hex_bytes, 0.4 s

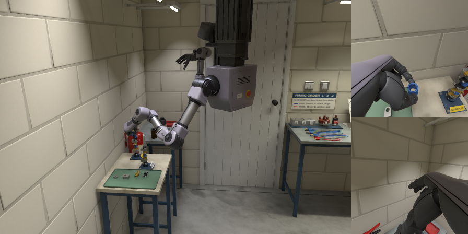R 39 222 2193, -67 74 0, -42 -38 82, 96, tips 15 -12 123, 26 105 124, 5 106 125, -16 106 122, -40 102 103. L -317 634 1772, 5 87 49, 99 -9 5, 10, tips 14 -28 124, 22 -62 126, 5 -44 63, -12 -43 56, -28 -40 51. Base. Camera 912, -1 28 96, 100 2 0

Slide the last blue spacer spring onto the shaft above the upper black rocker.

800800800800800800000800800800800800800800800800800800800800800800957B408A8800800800FFF800800800800800800800800800800800800800800800800800800
